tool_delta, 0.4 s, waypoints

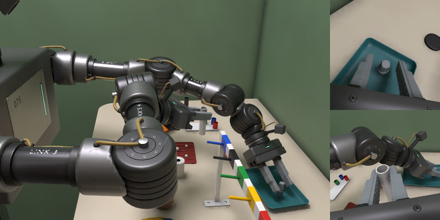R 109 391 805, 84 27 47, 49 0 -87, 17. L 325 572 731, 39 64 -66, -86 0 -51, 40. Base. Camera 619, 0 43 90, 100 -1 0

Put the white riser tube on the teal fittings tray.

R552539571462500511483 L492458395500500500500 B500500500
